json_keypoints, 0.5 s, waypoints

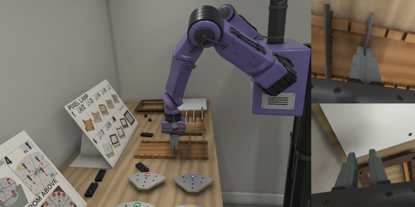R 531 -340 130, 0 0 -100, 0 100 0, 23. L 424 227 32, 0 0 -100, 99 17 0, 2. Base. Camera 169 1060 531, 34 -88 -33, -94 -33 -8
{"right": {"points": [530.7, -340.5, 250.5, 531.2, -361.9, 130.5, 531.1, -318.8, 130.5]}, "left": {"points": [423.7, 227.5, 151.9, 434.6, 229.2, 31.9, 413.0, 225.6, 31.9]}, "base": [0.0, 0.0, 0.000]}

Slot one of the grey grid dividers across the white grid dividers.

{"right": {"points": [530.2, -340.5, 250.7, 530.7, -361.9, 130.7, 530.6, -318.8, 130.8]}, "left": {"points": [424.3, 225.7, 205.4, 434.3, 227.3, 85.5, 414.3, 224.0, 85.4]}, "base": [0.1, 0.0, 0.000]}
